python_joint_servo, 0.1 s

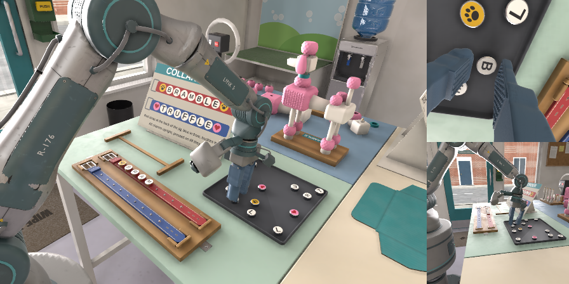R joints 10 33 97 -2 59 -102, 552 -100 855, -17 -1 -99, -98 -6 17, 28. Torso joints 67. Base. Camera 44 -446 1370, 66 56 -50, 66 -75 4
arm.servo_j([0.173, 0.578, 1.688, -0.042, 1.035, -1.777])
arm.gripper.move(0.028)
torso.move(0.067)
base.move(0.000, 0.000, 0.000)

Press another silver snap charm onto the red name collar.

arm.servo_j([0.173, 0.578, 1.689, -0.043, 1.034, -1.776])
